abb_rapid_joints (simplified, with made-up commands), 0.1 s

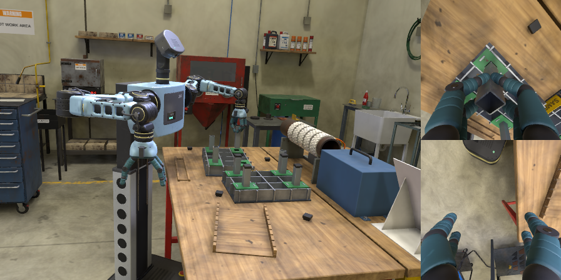R joints 79 118 -77 120 96 -91 -22, 274 -507 213, 0 0 -100, 91 41 0, 112, tips 19 -64 131, 19 64 131, -19 64 131, -19 -64 131. L joints 71 115 -76 119 -85 83 -14, 293 499 185, 1 0 -100, 95 -32 1, 0, tips 20 7 129, 19 -9 130, -19 -11 130, -19 9 130. Torso joints 773. Base. Camera 820 -1365 619, -34 91 -25, 93 37 6
T_ROB_R: MoveAbsJ [79.3,118.2,-76.8,119.6,96.3,-90.8,-22.0], v10, fine, tool0;
T_ROB_R: g_MoveTo 111.7;
T_ROB_R: Set_thumb [18.7,-64.5,130.8];
T_ROB_R: Set_index [18.6,64.2,131.2];
T_ROB_R: Set_middle [-18.6,63.9,131.4];
T_ROB_R: Set_ring [-18.6,-63.9,131.1];
T_ROB_L: MoveAbsJ [71.3,114.9,-75.9,119.0,-84.5,83.3,-14.1], v10, fine, tool0;
T_ROB_L: g_MoveTo 0.0;
T_ROB_L: Set_thumb [19.7,6.7,129.0];
T_ROB_L: Set_index [18.6,-8.9,129.9];
T_ROB_L: Set_middle [-18.6,-10.7,129.8];
T_ROB_L: Set_ring [-18.6,9.2,130.2];
Set_torso [772.7];
Set_base [0.0,0.0,0.0];

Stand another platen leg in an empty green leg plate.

T_ROB_R: Set_thumb [18.7,-64.8,130.7];
T_ROB_R: Set_index [18.6,64.8,131.1];
T_ROB_R: Set_middle [-18.6,63.9,131.3];
T_ROB_R: Set_ring [-18.6,-64.1,131.1];
T_ROB_L: MoveAbsJ [70.7,113.9,-76.2,118.3,-85.0,83.2,-13.3], v40, fine, tool0;
T_ROB_L: Set_thumb [18.3,-15.2,115.5];
T_ROB_L: Set_index [18.6,27.6,102.0];
T_ROB_L: Set_middle [-18.6,25.1,102.9];
T_ROB_L: Set_ring [-18.6,-27.8,102.1];
Set_base [0.0,-0.2,0.0];
